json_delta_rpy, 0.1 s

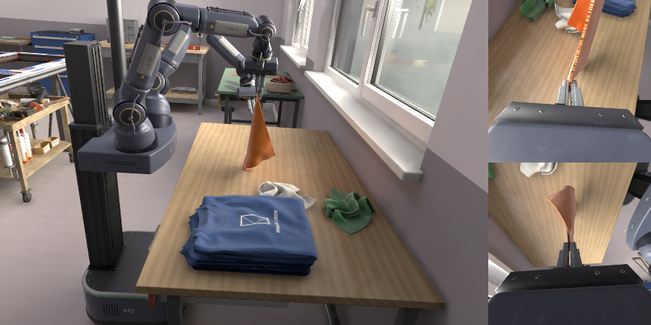R 511 -117 1161, 2 33 -94, -100 3 -1, 3. L 508 102 1008, 20 -61 -77, -97 -24 -6, 4. Base. Camera 425 -1348 1421, 4 91 -41, 100 -1 7

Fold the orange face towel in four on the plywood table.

{"right": {"position": {"x": 1.2, "y": -3.5, "z": -1.3}, "rotation": {"roll": 1.5, "pitch": -0.8, "yaw": 0.0}, "grip": 0.00}, "left": {"position": {"x": 2.7, "y": 3.0, "z": 10.6}, "rotation": {"roll": 2.2, "pitch": 0.2, "yaw": -1.3}, "grip": 0.05}}
